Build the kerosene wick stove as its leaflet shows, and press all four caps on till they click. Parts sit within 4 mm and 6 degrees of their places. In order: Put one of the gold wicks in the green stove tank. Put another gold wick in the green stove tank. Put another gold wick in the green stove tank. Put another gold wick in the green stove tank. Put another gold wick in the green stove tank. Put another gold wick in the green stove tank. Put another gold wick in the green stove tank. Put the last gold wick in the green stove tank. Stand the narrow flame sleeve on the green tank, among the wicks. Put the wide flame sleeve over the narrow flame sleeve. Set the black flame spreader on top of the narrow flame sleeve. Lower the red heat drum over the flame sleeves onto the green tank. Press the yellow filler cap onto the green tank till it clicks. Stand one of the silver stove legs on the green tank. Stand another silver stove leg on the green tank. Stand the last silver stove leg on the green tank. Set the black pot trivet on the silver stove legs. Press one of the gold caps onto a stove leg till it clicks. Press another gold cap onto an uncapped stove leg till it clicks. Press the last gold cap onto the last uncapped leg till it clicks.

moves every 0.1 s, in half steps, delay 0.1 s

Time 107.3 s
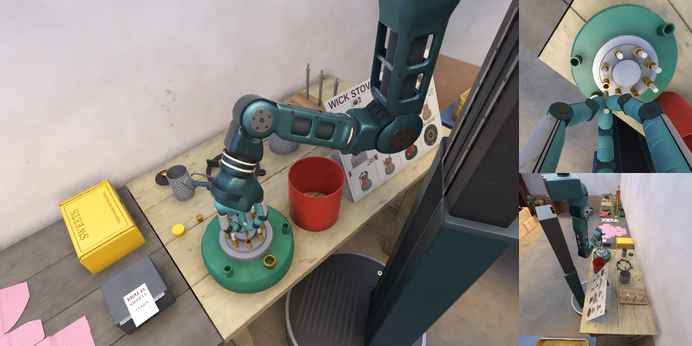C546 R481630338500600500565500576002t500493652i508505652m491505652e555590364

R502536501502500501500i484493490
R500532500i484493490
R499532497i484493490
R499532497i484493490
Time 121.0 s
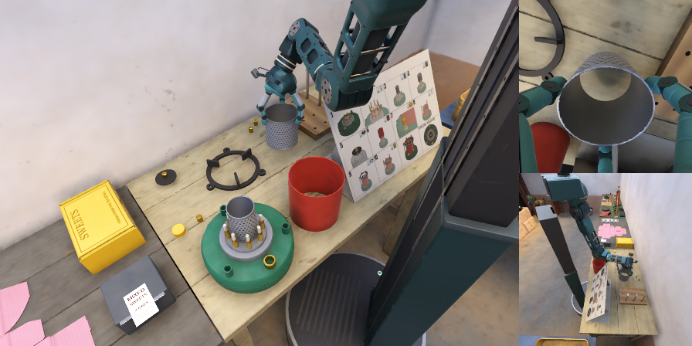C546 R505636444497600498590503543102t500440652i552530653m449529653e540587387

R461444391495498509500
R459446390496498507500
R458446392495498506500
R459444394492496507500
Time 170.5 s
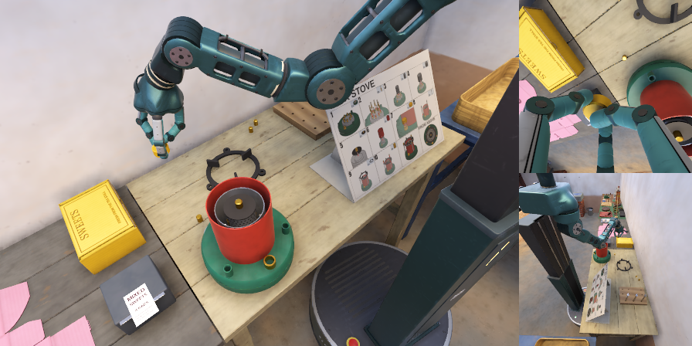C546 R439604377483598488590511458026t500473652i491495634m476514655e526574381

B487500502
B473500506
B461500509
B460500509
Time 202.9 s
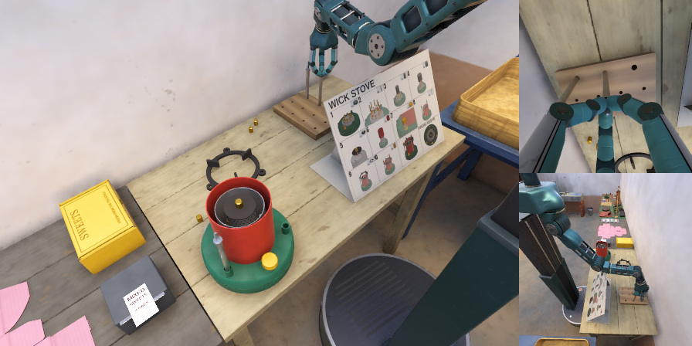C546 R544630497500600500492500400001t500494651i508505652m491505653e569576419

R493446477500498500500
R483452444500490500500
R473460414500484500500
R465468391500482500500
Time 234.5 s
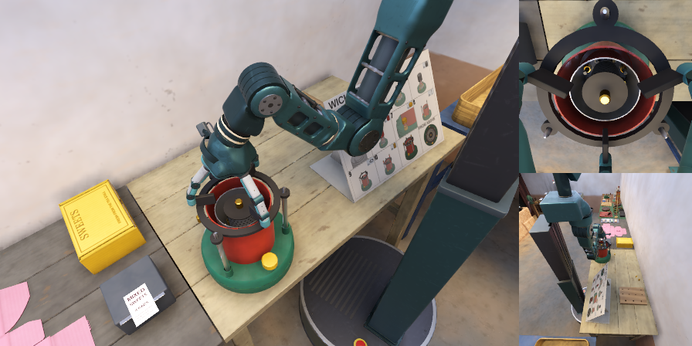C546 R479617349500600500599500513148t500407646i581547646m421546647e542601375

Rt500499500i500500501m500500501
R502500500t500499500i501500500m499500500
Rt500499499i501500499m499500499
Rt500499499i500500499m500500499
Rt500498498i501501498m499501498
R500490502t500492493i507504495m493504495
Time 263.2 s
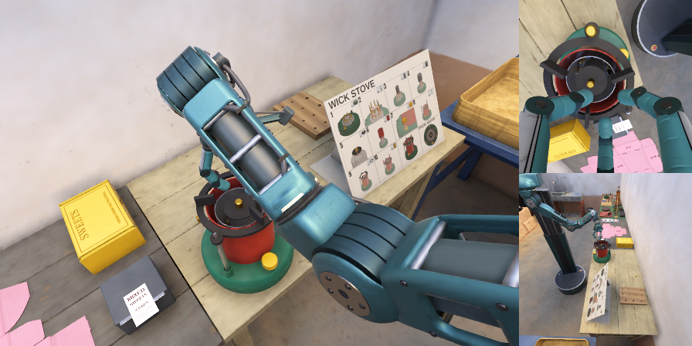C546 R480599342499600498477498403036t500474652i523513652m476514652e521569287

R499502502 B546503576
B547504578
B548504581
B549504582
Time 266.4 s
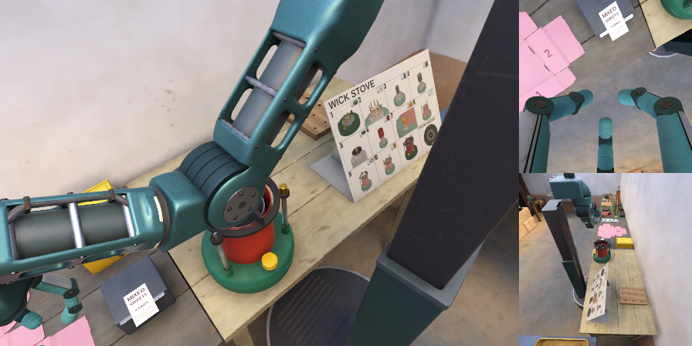C546 R421599281502600499592498461036t500474652i523513652m476514652e483569312

hold
hold
hold
hold
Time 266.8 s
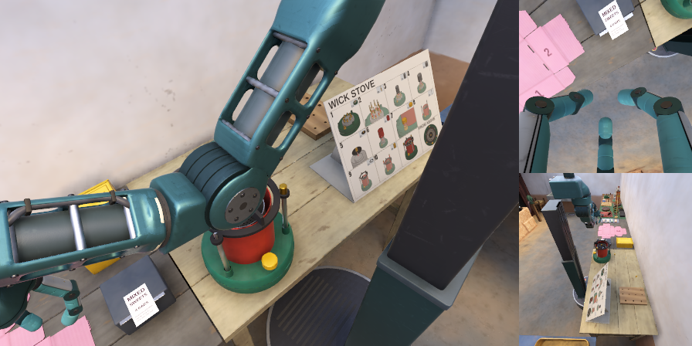C546 R421599280502600499592498461036t500474652i523513652m476514652e483569312

R499508510500510500500 B500500500
R494520522500524498500
R491536537498540496500
R486546549496554496500
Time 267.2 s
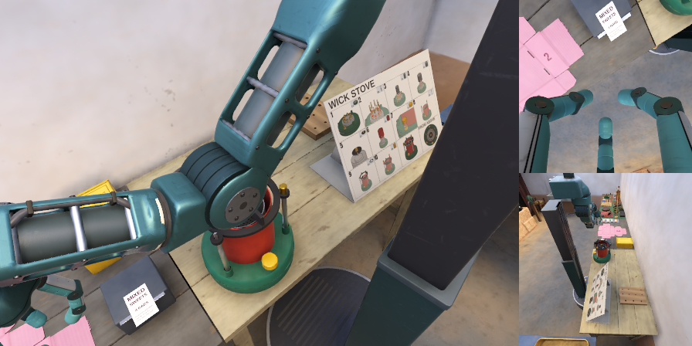C546 R421602283503600498587497451036t500474652i523513652m476514652e482569314

R485554555496562496500
R485556557496564498500
R487556557496564498500
R487556555496566498500
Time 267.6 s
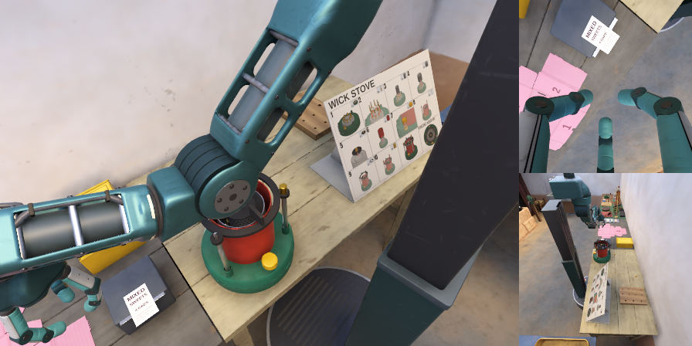C546 R418612293504600494561493421036t500474652i523513652m476514652e480570318

R487554557496566498500
R485552559496566498500
R485548559496566500500
R485544561496566500500
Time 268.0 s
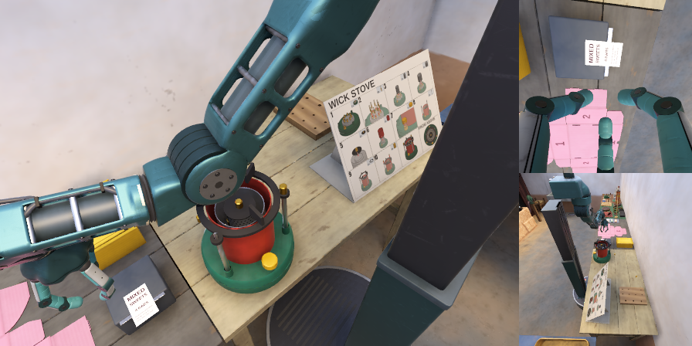C546 R415626307501599489509489401036t500474652i523513652m476514652e474569326

R485544561496566500500
R487540561496568502500
R489536559496570504500
R489532559496570504500
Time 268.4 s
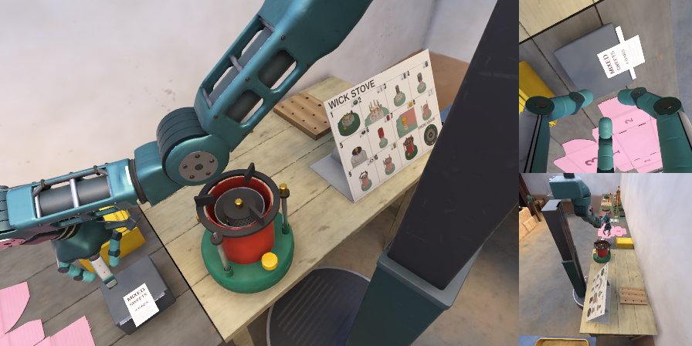C546 R411635320494599487460486409036t500474652i523513652m476514652e470567333

R491530559498570504500
R495526558500570504500
R497522556500572504500
R499520554500574502500
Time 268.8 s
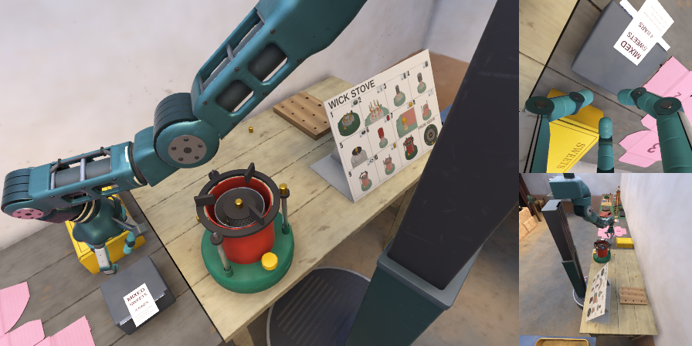C546 R410641331486599490424483437036t500474652i523513652m476514652e467566339

R503516554502574502500
R503512554504574502500
R507510555504574500500
R509506555504574498500
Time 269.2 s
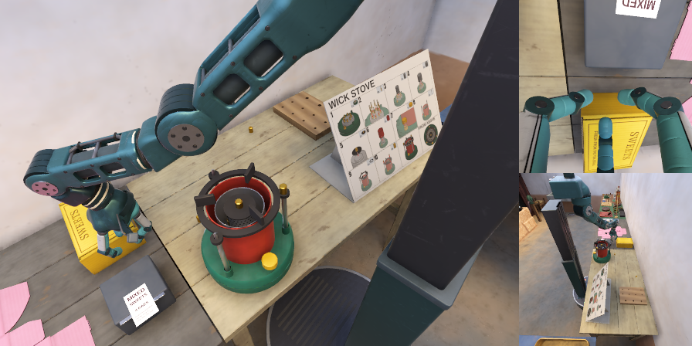C546 R410644345482598502402482493036t500474652i523513652m476514652e467567348

R513502555504574494500
R516500553505574492500
R518498554503574492500
R523500556501572490500
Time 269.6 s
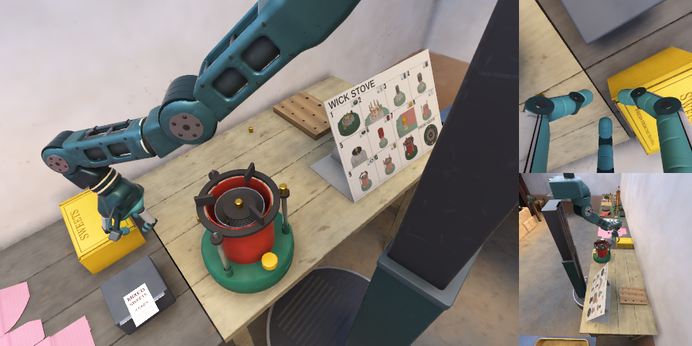C546 R413645355488599512409485539036t500474652i523513652m476514652e467567354

R534504555497570490500
R544510552495568492500
R558520547490564495500
R571532542488558499500
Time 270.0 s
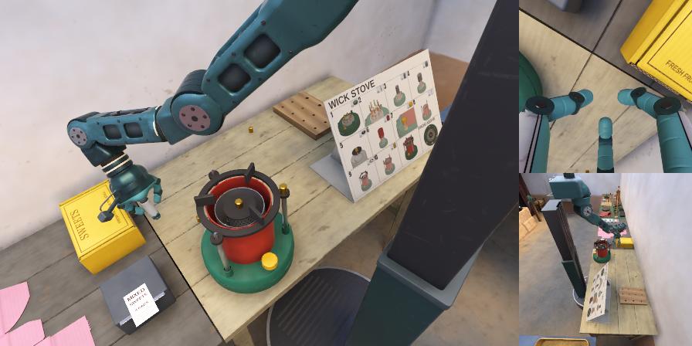C546 R420646367503599513441491580036t500474652i523513652m476514652e471571363

R582546533488548505500
R584552523489538509500
R569544512493524507500
R546532504496514506500
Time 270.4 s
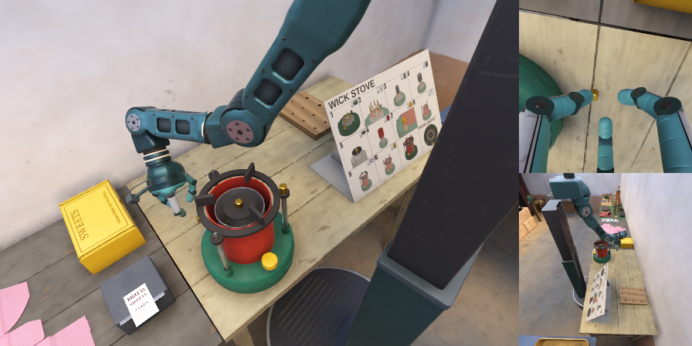C546 R439656374502600501477499597036t500474652i523513652m476514652e495587367

R522518502498506504500
hold
hold
hold
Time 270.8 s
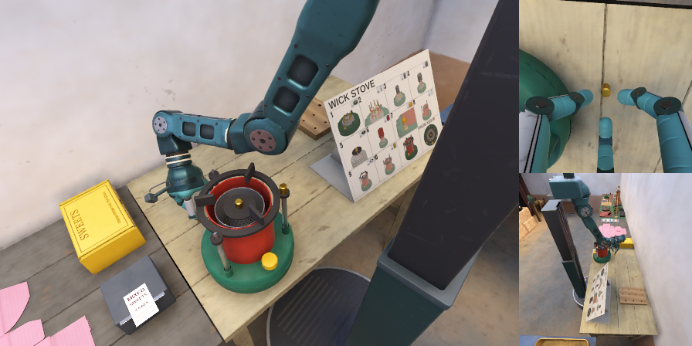C546 R443659375500600500481500598036t500474652i523513652m476514652e499588366

R502514500
R502528500
R500532500
R498530500
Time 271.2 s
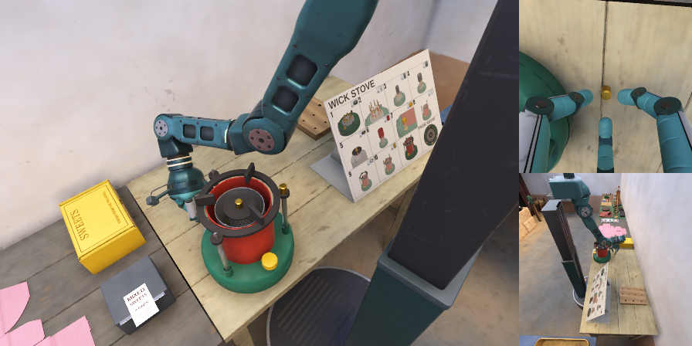C546 R443663375500600500481500598036t500474652i523513652m476514652e498588367

R500528500
R500524500
R500514500
hold
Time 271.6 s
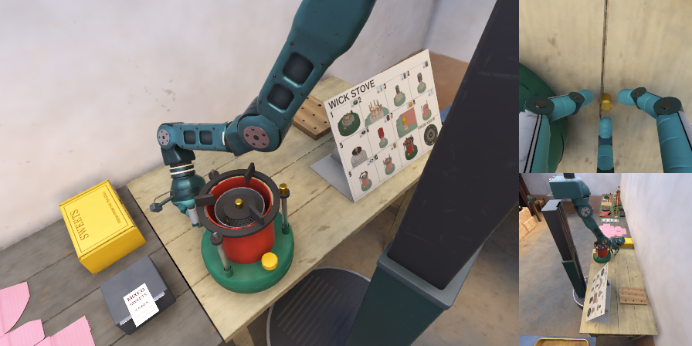C546 R443669375500600500481500598036t500474652i523513652m476514652e496587368

hold
hold
Rt500507502i494497501m506497501
hold
Rt500509501i494497501m506497501
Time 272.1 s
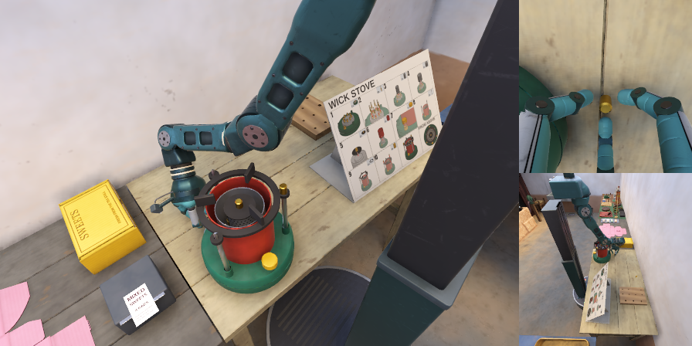C546 R443669375500600500481500598034t500475653i522513653m477513653e496587368

Rt500509499i493496500m506496501
Ri493496499m507496500
Rt500504499m507496499
Ri496498498
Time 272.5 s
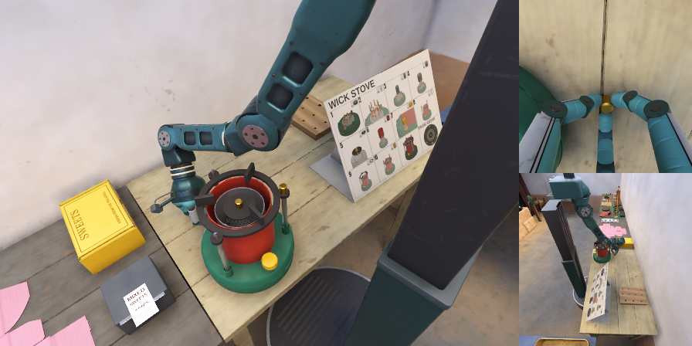C546 R443669375500600500481500598014t500486653i513508654m486508654e496587368

Rt500503499i494497498m506497498
Rt500504498i492495497m508496496
Rt500505497i490494496m509495495
Rt500506497i489494495m510494495
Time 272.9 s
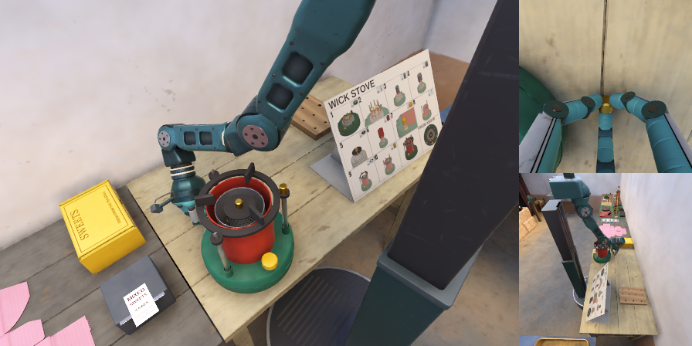C546 R443669375500600500481500598011t500487653i512507654m487507654e496587368

Rt500507497i488493494m511494494
R500496500t500507497m511493494
R500480498t500523486i469482476m531482476
R499458494500502500500t500536472i456474452m544475453
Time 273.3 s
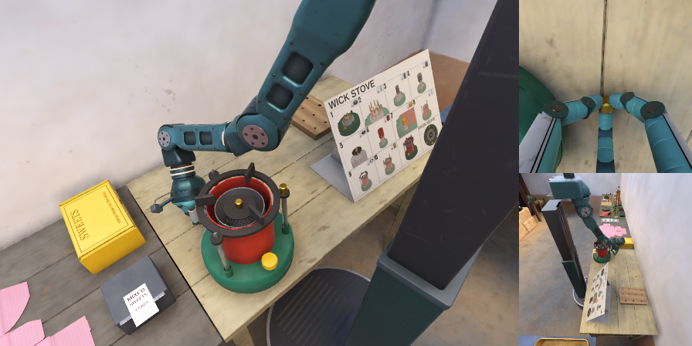C546 R443668375500600500481500598010t500488652i512507654m488507653e497587367

R494428479500510500500t500539466i453473442m546473444
R489406463498516500500t500538468m545474446
R486398449498524502500t500536469
R483400440500528502500t500536470
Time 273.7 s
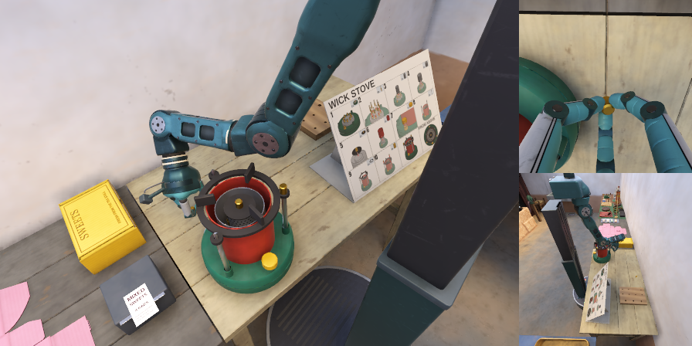C546 R442654370500600500487500599007t500491650i512507653m490506652e500589364

R485400439500532502500
R487398437500532500500
R497402436502534500500
R510406433502534500500
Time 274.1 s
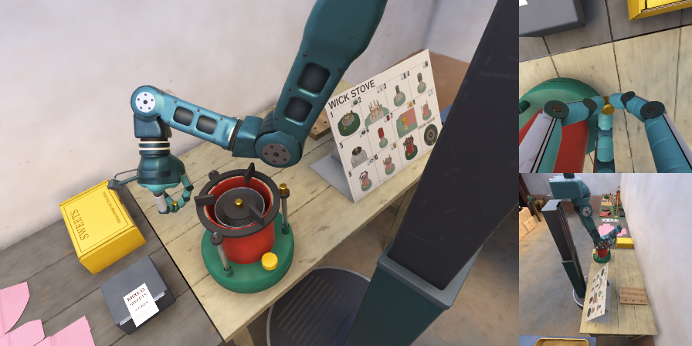C546 R438630356498600501512499599007t500491650i512507653m490506652e503591358

R530416428500534500500
R548428428498534500500
R570446432500534498500
R586460435502534496500
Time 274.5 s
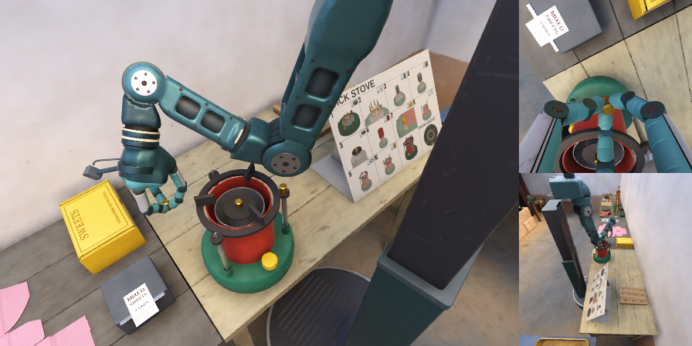C546 R446613340498600502537499593007t500491650i512507653m490506652e509593353

R593476440504532496500
R593488448504528494500
R571496462502520494500t500535471i452473442m546475447
R546500474502512494500i452473442m546475447
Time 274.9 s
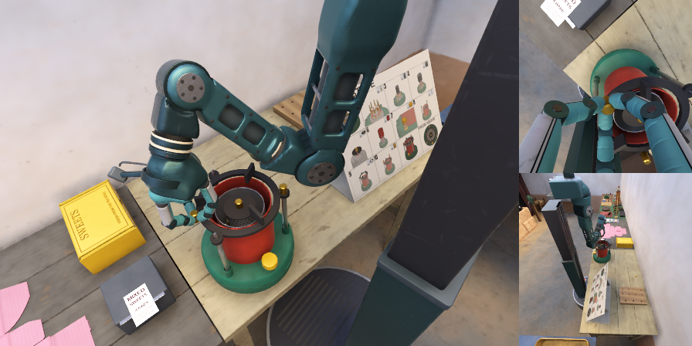C546 R463608329501600505555495583007t500491650i512507653m490506652e519595350

R521502486500506496500i452473442m546475447
R506502497m546476447
Rm546476447
Rm546476447
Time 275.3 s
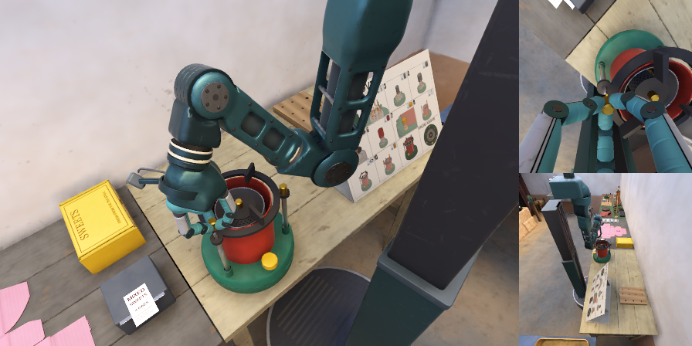C546 R470608326504600506560493580007t500491650i512507653m490506652e524596350

R500500500t501535471i452473441m546476447
R498506498506500499500t501535471i452473441m546476447
R496514496512500499500t501535471i452473441m546476447
R497520494512500499500i452473441m546476447
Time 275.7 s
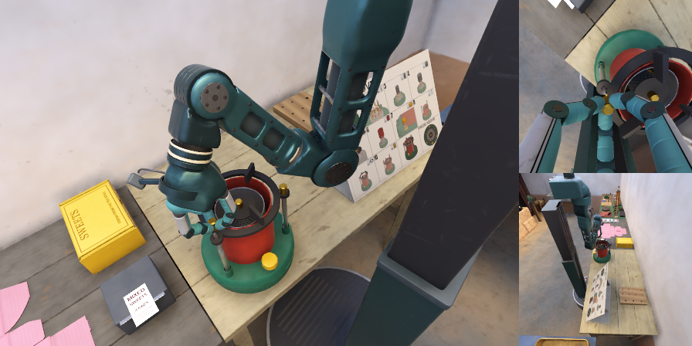C546 R470609326504600507560492580007t500491650i512507653m490506652e523596350

R498522496508500499500t501535472i452473441m546476447
R500524500t501535472i452473441m546476447
R500524502t501535472i452473441m546476447
R500524502t501535472i452473441m546476447
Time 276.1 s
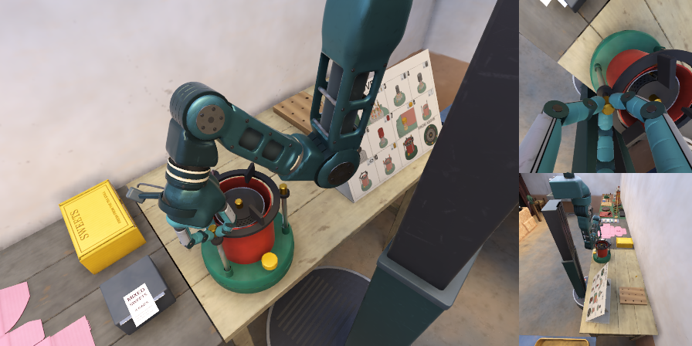C546 R469614325505599514559486579007t500491650i512507653m490506652e525596350

R500526500t501535472i452473441m546476447
R500526500t501535472m546477447
R502530500t500536469i452473444m545474447
R502530500
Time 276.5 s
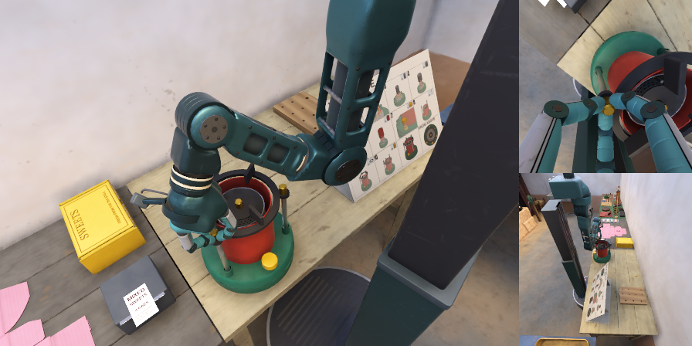C546 R469617325504599513560487579006t500491650i512507653m490506651e527596351

R502524502
R500510502t500534472
R500494502
R500490502
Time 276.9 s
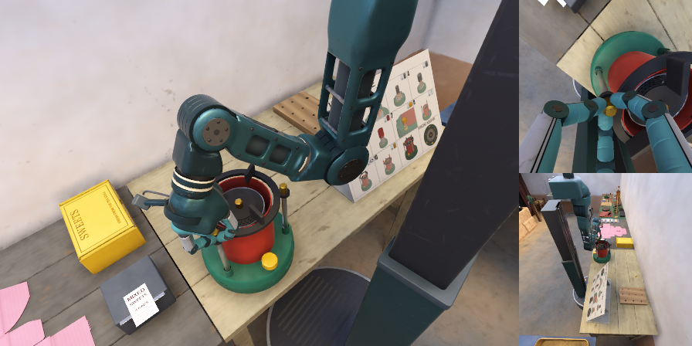C546 R469617325504599514560486579006t500493649i514508653m490506651e527596351

R502488502
R502488502
hold
hold
